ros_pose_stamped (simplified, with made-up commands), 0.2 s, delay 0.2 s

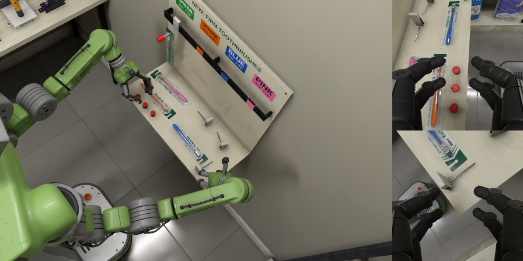R 555 -298 72, 10 47 -88, 78 -59 -23, 46, tips 18 -31 147, 18 31 147, -18 31 147, -18 -31 147. L 539 106 139, 13 -69 -72, -99 -7 -12, 36, tips 18 26 147, 18 -26 147, -18 -26 147, -18 26 147. Base. Camera 176 -468 1389, 32 24 -92, 76 -64 10
right_pose: {position: {x: 0.5551, y: -0.2983, z: 0.0721}, orientation: {x: -0.879, y: -0.409, z: -0.147, w: 0.197}}
right_gripper: {position: 0.0462}
right_thumb: {thumb_x: 0.0184, thumb_y: -0.0312, thumb_z: 0.1467}
right_index: {index_x: 0.0184, index_y: 0.0310, index_z: 0.1467}
right_middle: {middle_x: -0.0184, middle_y: 0.0310, middle_z: 0.1467}
right_ring: {ring_x: -0.0184, ring_y: -0.0310, ring_z: 0.1467}
left_pose: {position: {x: 0.5392, y: 0.1056, z: 0.1394}, orientation: {x: 0.661, y: -0.649, z: 0.310, w: 0.214}}
left_gripper: {position: 0.0363}
left_thumb: {thumb_x: 0.0184, thumb_y: 0.0263, thumb_z: 0.1468}
left_index: {index_x: 0.0184, index_y: -0.0260, index_z: 0.1466}
left_middle: {middle_x: -0.0184, middle_y: -0.0260, middle_z: 0.1466}
left_ring: {ring_x: -0.0184, ring_y: 0.0260, ring_z: 0.1466}
base: {forward: 0.0000, left: 0.0000, turn_left: 0.000}

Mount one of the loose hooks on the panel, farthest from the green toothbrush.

right_pose: {position: {x: 0.5480, y: -0.3008, z: 0.0693}, orientation: {x: -0.750, y: -0.552, z: -0.255, w: 0.259}}
right_gripper: {position: 0.0459}
right_thumb: {thumb_x: 0.0184, thumb_y: -0.0306, thumb_z: 0.1468}
right_index: {index_x: 0.0184, index_y: 0.0315, index_z: 0.1462}
right_middle: {middle_x: -0.0184, middle_y: 0.0315, middle_z: 0.1462}
right_ring: {ring_x: -0.0184, ring_y: -0.0315, ring_z: 0.1462}
left_pose: {position: {x: 0.5393, y: 0.1055, z: 0.1391}, orientation: {x: 0.661, y: -0.649, z: 0.311, w: 0.214}}
left_gripper: {position: 0.0367}
left_thumb: {thumb_x: 0.0184, thumb_y: 0.0257, thumb_z: 0.1470}
left_index: {index_x: 0.0184, index_y: -0.0263, index_z: 0.1467}
left_middle: {middle_x: -0.0184, middle_y: -0.0263, middle_z: 0.1467}
left_ring: {ring_x: -0.0184, ring_y: 0.0263, ring_z: 0.1467}
